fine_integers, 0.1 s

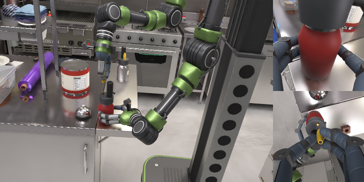R 470 215 222, -1 -8 -100, -7 -99 8, 3, tips 0 -10 145, 12 10 147, -12 10 146. L 450 220 57, 88 -45 -17, -45 -89 0, 57, tips 0 38 145, 12 -36 146, -12 -36 146. Base. Camera 331 1110 652, 0 -88 -48, -99 -5 9
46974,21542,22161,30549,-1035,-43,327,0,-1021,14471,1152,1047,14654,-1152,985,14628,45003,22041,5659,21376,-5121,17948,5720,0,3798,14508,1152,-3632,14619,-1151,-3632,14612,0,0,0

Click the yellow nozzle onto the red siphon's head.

47014,21486,21880,30605,-1038,-34,0,0,69,13981,1152,76,14286,-1152,60,14273,45005,22023,5552,21404,-5121,17919,4217,0,1157,13897,1151,-1490,14175,-1152,-1485,14169,-4,7,2
